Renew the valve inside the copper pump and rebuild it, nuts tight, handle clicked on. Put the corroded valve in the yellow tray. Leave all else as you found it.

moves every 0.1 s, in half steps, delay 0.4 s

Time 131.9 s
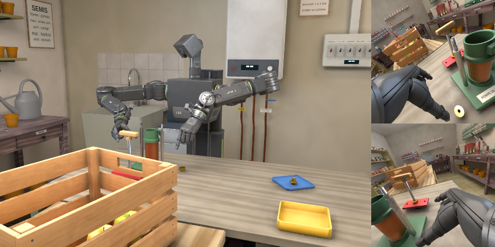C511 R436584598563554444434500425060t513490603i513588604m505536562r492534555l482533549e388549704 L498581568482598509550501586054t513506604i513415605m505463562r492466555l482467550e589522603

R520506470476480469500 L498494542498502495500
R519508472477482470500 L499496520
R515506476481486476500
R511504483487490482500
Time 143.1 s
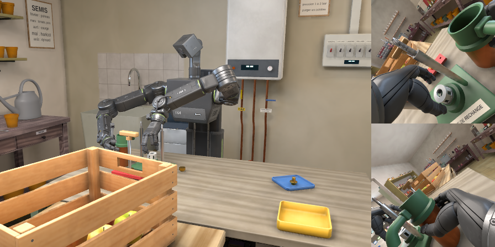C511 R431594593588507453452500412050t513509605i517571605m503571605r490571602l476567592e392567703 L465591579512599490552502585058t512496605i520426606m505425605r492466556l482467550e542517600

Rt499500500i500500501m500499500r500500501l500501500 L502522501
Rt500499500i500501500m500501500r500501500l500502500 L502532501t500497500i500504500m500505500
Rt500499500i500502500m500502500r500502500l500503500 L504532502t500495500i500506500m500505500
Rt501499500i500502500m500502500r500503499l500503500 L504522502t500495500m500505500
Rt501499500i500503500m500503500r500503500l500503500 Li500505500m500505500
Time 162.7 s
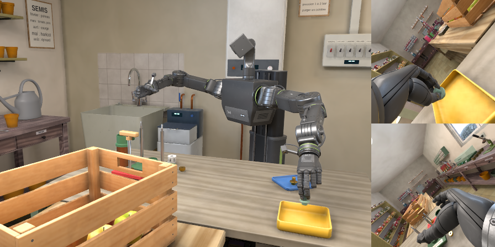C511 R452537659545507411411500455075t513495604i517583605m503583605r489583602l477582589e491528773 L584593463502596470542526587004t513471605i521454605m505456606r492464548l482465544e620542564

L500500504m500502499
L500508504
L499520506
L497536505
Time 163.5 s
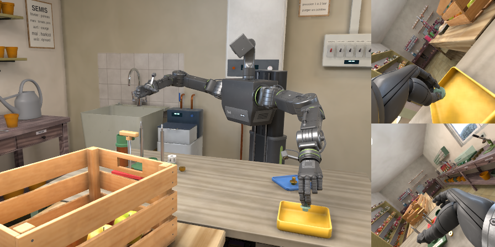C511 R452537660545507411411500455075t513495604i517583605m503583605r489583602l477582589e491528773 L584595463503595470542526587004t514472605i520453606m505457606r492465549l482466544e619543564

hold
hold
hold
hold
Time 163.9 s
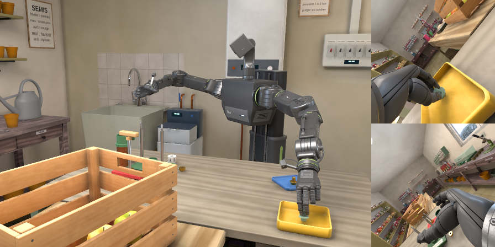C511 R452537659545507411411500455075t513495604i517583605m503583605r489583602l477582589e491528773 L584604463502595470542526587004t514472605i520453606m505457606r492465549l482466544e617547564

hold
L499496506
hold
hold
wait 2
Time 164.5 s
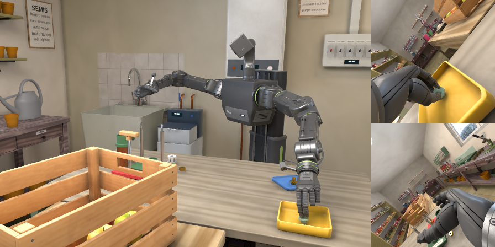C511 R452537659545507411411500455075t513495604i517583605m503583605r489583602l477582589e491528773 L584604463503595470542526587004t513472605i520453606m505457606r492465550l482466545e617547564

Lt500496499i499503499m500501499
Lt500499500i500501500m500501500
Lt500501500i500499500m500499500
L500494504t500502500i500498500m500498500
L500480504t500502500i500498500m500497500
L501460503t500502500i500497500m500497500
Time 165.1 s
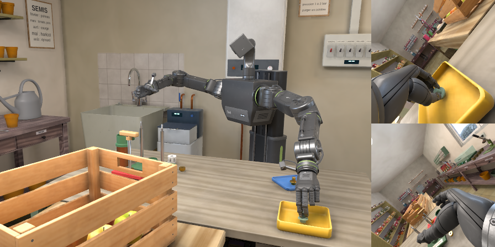C511 R452537659545507411411500455075t513495604i517583605m503583605r489583602l477582589e491528773 L584604464503595470542526587005t513472605i520453606m505457606r492465550l482466545e617546564

L501430503t500507500i500493500m500489500r500500502l500500501
L501408503t500511499i500488499m500484499
L503390504l501502503
L503382504t500505500i500493500r500500502
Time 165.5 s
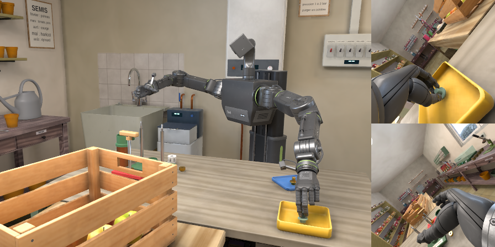C511 R452537659545507411411500455075t513495604i517583605m503583605r489583602l477582589e491528773 L584603464503595470542526587010t513474605i520450606m505454606r492465550l482466545e618545564

L501378503l501501503
L501376503
L501376503t500499500r500500502l500500501
L501378503l500500501
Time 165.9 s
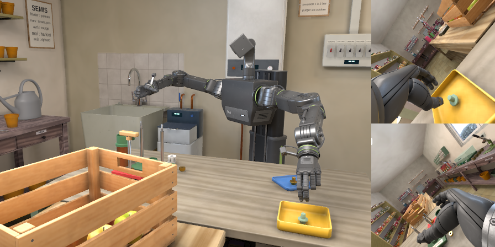C511 R452537660545507411411500455075t513495604i517583605m503583605r489583602l477582589e491528773 L584587464503595470542526587032t513484604i520439605m505439605r492465551l482467546e623540565

L500384504
L501392503r500501501
L501412503l500500501
L501434503
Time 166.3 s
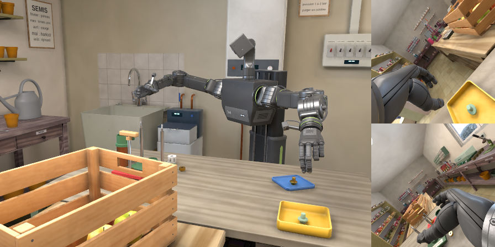C511 R452537659545507411411500455075t513495604i517583605m503583605r489583602l477582589e491528773 L584568464502595470542526587034t513485605i520438606m505438605r492465553l483468549e623536565

L501462503r500501501
hold
hold
hold
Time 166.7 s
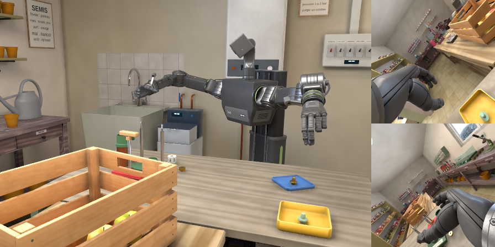C511 R452537660545507411411500455075t513495604i517583605m503583605r490583602l477582589e491528773 L584548464502595470542526587034t513484605i520438606m505438605r492466555l482468550e617529565

hold
hold
hold
L500500504
hold
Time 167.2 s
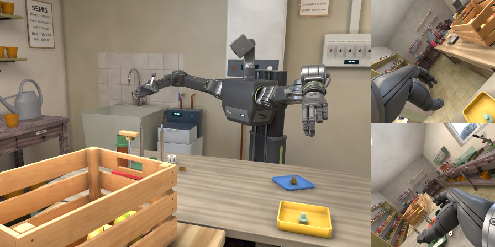C511 R452537660545507411411500455075t513495604i517583605m503583605r489583602l477582589e491528773 L584545464503595470542526587034t513484605i520438606m505438605r492466556l482468550e616528565

hold
L503498504
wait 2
B501498503
B506491512
B513481524
B520471538
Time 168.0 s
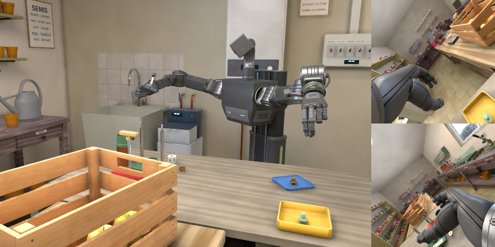C511 R452537660545507411411500455075t513495604i517583605m503583605r489583602l477582589e491528773 L584546464503595470542526587034t513484605i520438606m505438605r492466556l482468550e616528565

B525463549
B531456559
B536451566
B539447572
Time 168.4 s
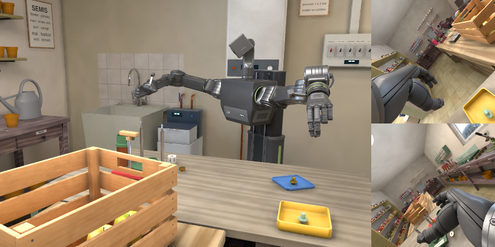C511 R450537656548507413412500452075t513495604i517583605m503583605r489583602l477582589e485528771 L589546465503595470539526588034t513484605i520438606m505438605r492466556l482468550e617528568

B540445575
B541445576
B540447574
B537450569
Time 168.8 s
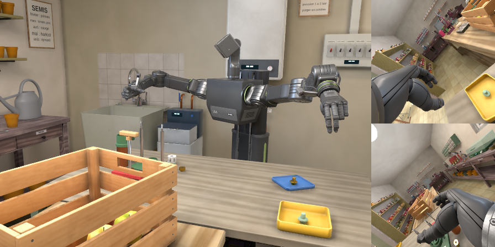C511 R438537642562507422421500438075t513495604i517583605m503583605r489583602l477582589e454529760 L605545476508595471524526593034t513484605i520438606m505438605r492466556l482468550e617528581

B533454562
B528460554
B522468543
B516477531
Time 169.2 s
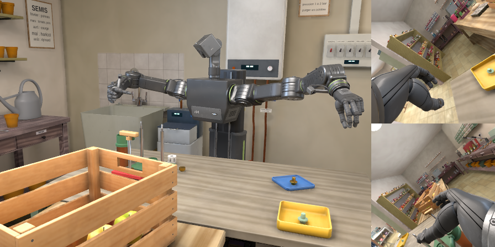C511 R426537620577507437437500423075t513495604i517583605m503583605r489583602l477582589e417528739 L626545494514595473503526596034t513484605i520438606m505438605r492466556l482468550e615528599

B509487517
hold
hold
hold
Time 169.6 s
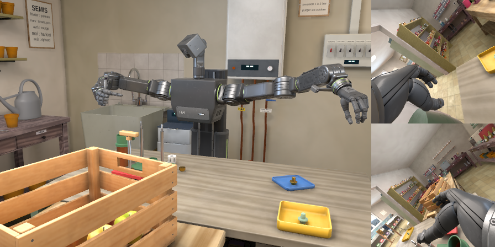C511 R421538602586507450450500413075t513495604i517583605m503583605r489583602l477582589e393528718 L638545509519595476488526596034t513484605i520438606m505438605r492466556l482468550e611528612

hold
hold
hold
hold
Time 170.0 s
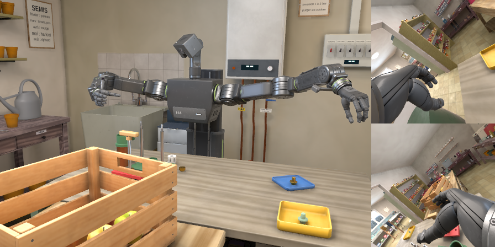C511 R421537599588507453452500412075t513495604i517583605m503583605r490583602l477582589e389528714 L641545512519595477485526595034t513484605i520438606m505438605r492466556l482468550e610528614

hold
L490510511500496500500
L475526516502492501500
L457548525504486502500
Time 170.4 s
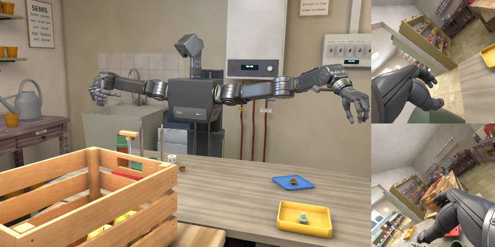C511 R421538598588507453452500412075t513495604i517583605m503583605r489583602l477582589e389528714 L641546512519595477485526595034t513484605i520438606m505438605r492466556l482468550e610528614

L443564531505480503500
L433578537507476504500
L427584540507474504500
L424586541507474504500
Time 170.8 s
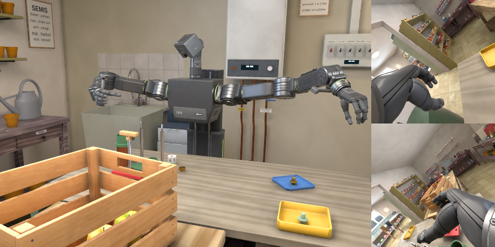C511 R421537599588507453452500412075t513495604i517583605m503583605r489583602l477582589e389528714 L639547513520595478483526595034t513484605i520438606m505438605r492466556l482468550e613530616

L424586541507474504500
L426586542509474505500
L426588542509474505500
L426588542509472505500
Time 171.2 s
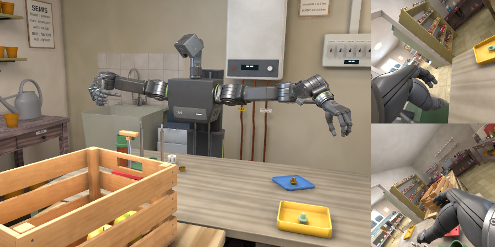C511 R421537599588507453452500412075t513495604i517583605m503583605r490583602l477582589e389528714 L629560519521596483470522593034t513484605i520438606m505438605r492466556l482468550e619536622

L427586540509474505500
L433586537507476504500e477500474
L442584533507480504500e476496474
L461572522504486505500
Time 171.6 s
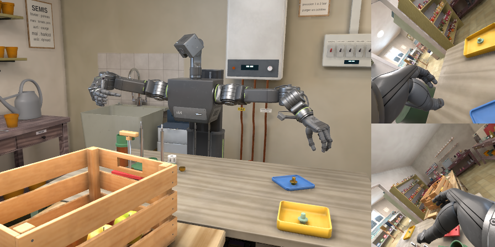C511 R421537599588507453452500412075t513495604i517583605m503583605r489583602l477582589e389528714 L614578527521597492454517587034t513484605i520438606m505438605r492466556l482468550e620539623

L479556514503492504500
L494532508
hold
L499500502500500500500
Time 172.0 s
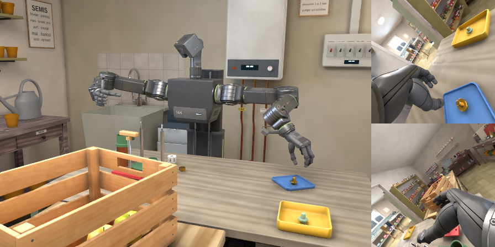C511 R421537599588507452452500412075t513495604i517583605m503583605r489583602l477582589e389528714 L603593533520598499442513580034t513484605i520438606m505438605r492466556l482468550e616539619

hold
hold
hold
hold
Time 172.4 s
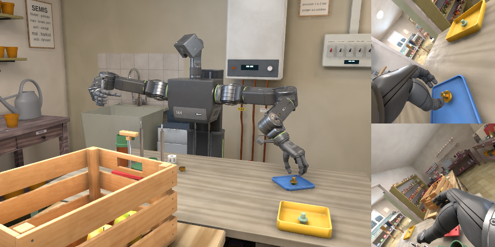C511 R421537599588507453452500412075t513495604i517583605m503583605r489583602l477582589e389528714 L601599534519598500440512579034t513484605i520438606m505438605r492466556l482468550e615540618

L502498501
hold
L502498501
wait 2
L498510504t500494500i500506500m500504501
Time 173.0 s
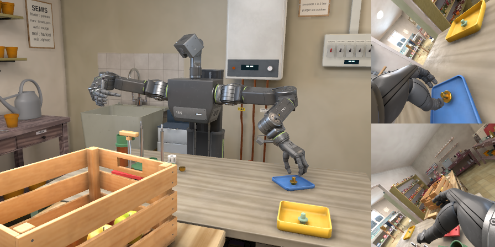C511 R421537599588507453452500412075t513495604i517583605m503583605r489583602l477582589e389528714 L601599534519598500440512579034t513484605i520438606m505438605r492466556l482468550e615540618

L498522504
L495530504i500506500m500505500
L495528504t500495500i500507500m500506500
L498518504t499495500i500506500m500506500
Li500507500m500506500
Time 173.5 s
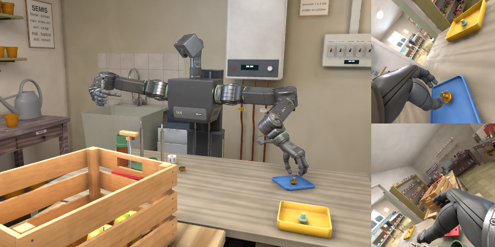C511 R421537599588507453452500412075t513495604i517583605m503583605r489583602l477582589e389528714 L601600534519598500440512579029t513482605i520440606m505439606r492466556l482468550e615540617

Lt500495500i500507500m500506500
Lt500495500i500507500m500506500
Lt500494500i499507500m500506500
Lt500499499i499504499m500506499
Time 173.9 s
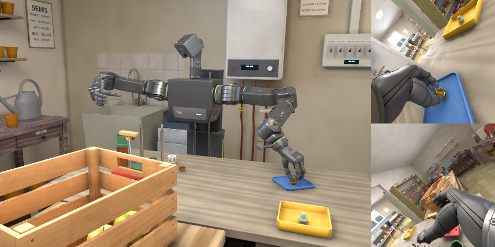C511 R421537599588507453452500412075t513495604i517583605m503583605r489583602l477582589e389528714 L600604534519598500440512579016t513476605i520448606m505446606r492466556l482468550e614541617

Lt500496499i499504499m500502499
Lt501490497i499505498m500503498r500500498l500499499
Lt502484495i499506497m500504497l500500498
Lt502484495i498507497m500506497r500500497l501500498
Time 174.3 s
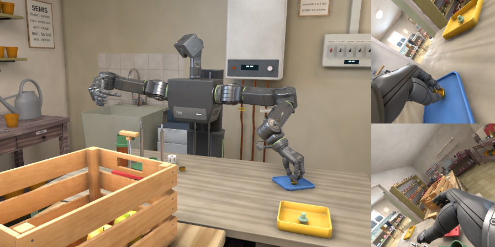C511 R421537599588507452452500412075t513495604i517583605m503583605r489583602l477582589e389528714 L601604534519598500440512579007t512472605i521454607m505452606r492466556l482468550e614541617

Li498508497m500507497l501500498
L499494502t502487496r500500498l501500498
L499478502t502488496i498507498r500500498l500500498
L495456504t502489496m499506497r500500498l500500498
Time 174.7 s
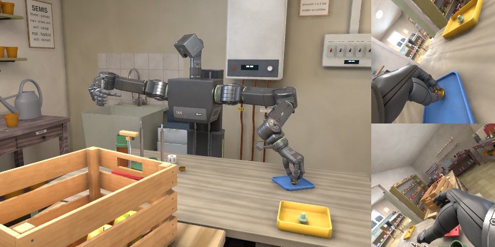C511 R421537599588507453452500412075t513495604i517583605m503583605r489583602l477582589e389528714 L601604534519598500440512579004t512471605i521455606m505452606r492466554l482467549e614541617

L482432513500504500500i498506498r500500498l500500498
L461422522500510500500t501489497r500500498
L429438537500518500500t501490497r500500498l500499498
L402464548500524500500i498505498e497476501
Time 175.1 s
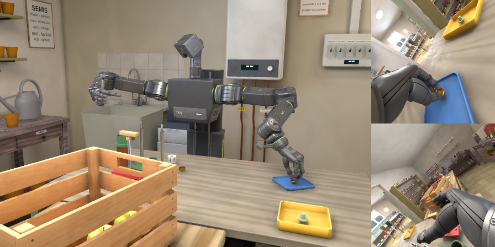C511 R421537599588507453452500412075t513495604i517583605m503583605r489583602l477582589e389528714 L600603534519598500440512579004t513471605i521455606m506453606r492467552l483467546e614541617

L386486557500528500500m500505498r499499498e487462491
L380492561500528500500l500499499e479450484
L380496564500528500500e474450482
L382494564502528501500r500499499e464454474
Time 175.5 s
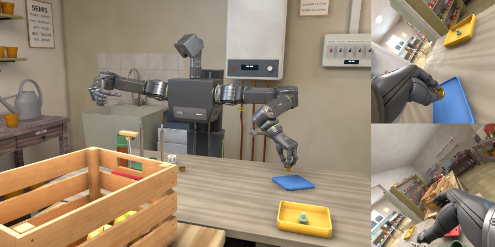C511 R421537599588507453452500412075t513495604i517583605m503583605r489583602l477582589e389528714 L593591538519598498445512583004t513471605i521456606m505453605r492467549l482467544e617539619

L382496564502530501500e459456471
L381494562502530501500e452456468
L381496562502530501500e440454464
L380496561502528501500e432456462
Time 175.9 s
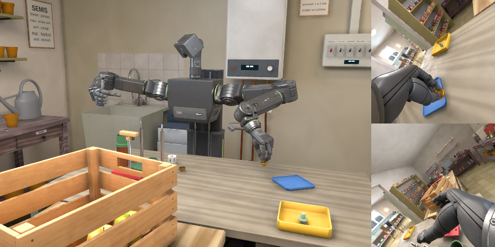C511 R421538599588507453452500412075t513495604i517583605m503583605r489583602l477582589e389528714 L572590548519598494460513591004t512471605i521456606m505453606r491466548l482466543e614533617

L379496563502528501500e426458461
L379496563502528501500e419464462
L380496564502530501500e413466463
L381496562502530501500e403458469
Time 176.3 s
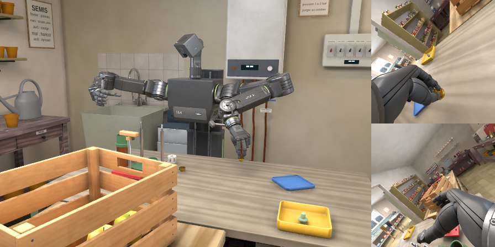C511 R421537599588507452452500412075t513495604i517583605m503583605r489583602l477582589e389528714 L551589558518598492476513596004t512471605i521456606m505453606r492465547l482466543e607525612

L381496562502530501500e393452475
L380494561501530503500e383446486
L381494562501528503500e378448495
L381494562501528503500e384462497
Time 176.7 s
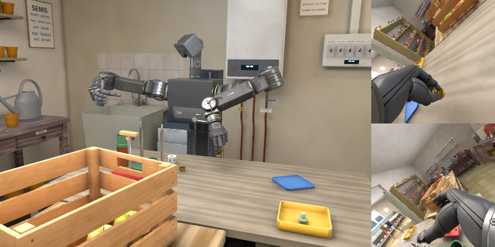C511 R421537599588507452452500412075t513495604i517583605m503583605r489583602l477582589e389528714 L531588568516598489493512599004t512471605i521456606m505453606r492465547l482466543e593518606

L381496562502528501500e395488494
L382496560500530500500
L382496560500530500500
L383494554501530503500
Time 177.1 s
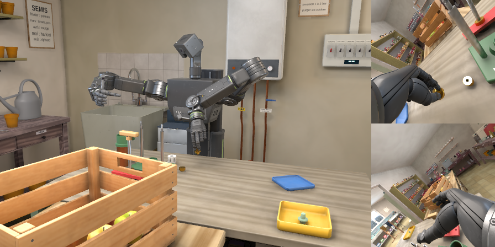C511 R421538599588507452452500412075t513495604i517583605m503583605r489583602l477582589e389528714 L510588578514598487510512599004t512471605i521456606m505453606r492465547l482466543e574509603

L383494529501532503500e418510504
L388496493501534503500e437514503
L404500451499534502500e458522498
L425504424499530502500e478530491
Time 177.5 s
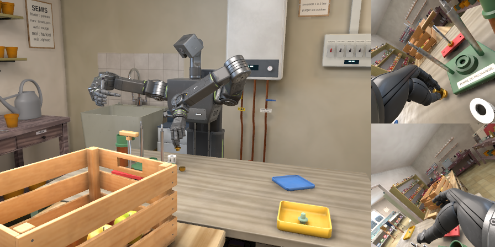C511 R421538599588507452452500412075t513495604i517583605m503583605r489583602l477582589e389529714 L489587589512598484527512595004t512471605i521456606m505453606r492465547l482466543e556507602

L453516430499522502500e486534488
L475528453
L493526478499506502500
L499514493
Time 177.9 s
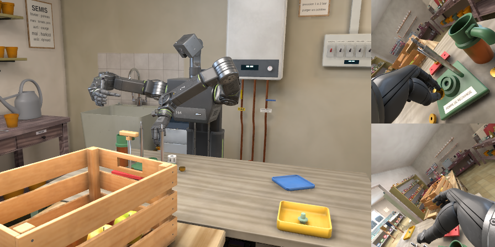C511 R420538599588507452452500412075t513495604i517583605m503583605r489583602l477582589e389529714 L468587585508598483547511588004t512471605i521456606m505453606r492465547l482466543e543511602

hold
hold
hold
hold
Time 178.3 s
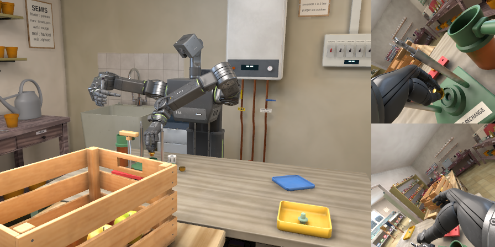C511 R420538599588507452452500412075t513495604i517583605m503583605r489583602l477582589e389528714 L464591579507598482552512585004t512471605i521456606m505453606r492465547l482466543e541514601

hold
L504498500
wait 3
L504504500504500502500t501489497i498506498m500506497r500499500
L504510500507500504500t501488496l500499500
L505516503509500505500m500507497
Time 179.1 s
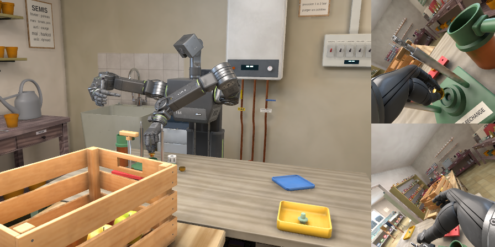C511 R420538599588507453452500412075t513495604i517583605m503583605r489583602l477582589e389528714 L465591579507598482552512585004t512471605i521456606m505453606r492465547l482466543e542515601

L504518502507500504500t502487496
L504520502
L502520501
L504518502
L504516502
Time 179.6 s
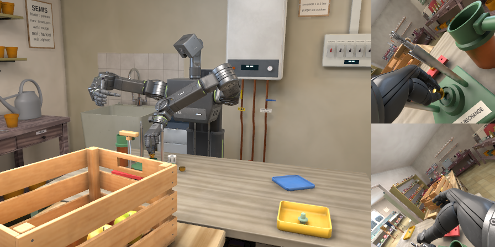C511 R420538599588507452452500412075t513495604i517583605m503583605r489583602l477582589e389528714 L465593579505599485552510585004t512471605i520455606m505453606r492464547l482465543e543516600

L504512502
hold
hold
hold
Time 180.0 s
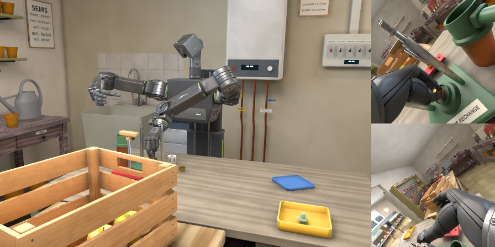C511 R420538599588507452452500412075t513495604i517583605m503583605r489583602l477582589e389528714 L465596579504599487552509585004t513470605i520455606m505453606r492464547l482465543e542519599

R502518501 Lt500494498i499504498m500504498
R504542502 L503498499t500501500i500501500m500501500
R504576502 L503494499i500499500m500499500
R504602502 L503484499t500501500i500498500m500498500
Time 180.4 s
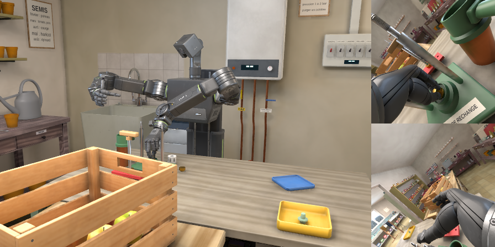C511 R420537599588507452452500412075t513495604i517583605m503583605r489583602l477582589e389528714 L465598579504599487552509585004t513470605i520455606m505453606r492464547l482465543e542520599

R502620501 L503466499503498495500t500501500i500496500m500497500e497474510
R502628501 L503448499505500491500t500502500i500496500m500497500
R504630502 L511446510506510489500t500507499i500489499m500492499r500500501l500502502
R504632502 L520456522506524489500t500512499i500483499m500488499r500502505l500501502
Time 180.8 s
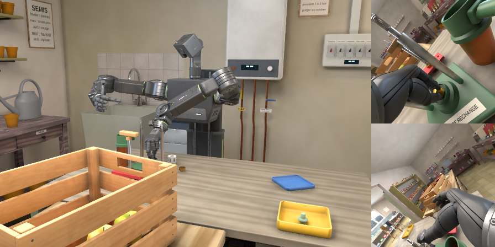C511 R421549599588507453452500412075t513495604i517583605m503583605r490583602l477582589e388536714 L465597579504599487552509585007t513473605i521455606m505451606r492464547l482465543e542519599

R504628502 L529478531504534493500t500516500i500480499m500484500l500502505
R504620502 L535496537502540496500t500518500i500479499m500483500r500501503l500500503
R504598502 L536508539501542498500i500485499m500486500r500500502l500500502
R504572502 L535512541500544500500r500500502l500500501e550500495
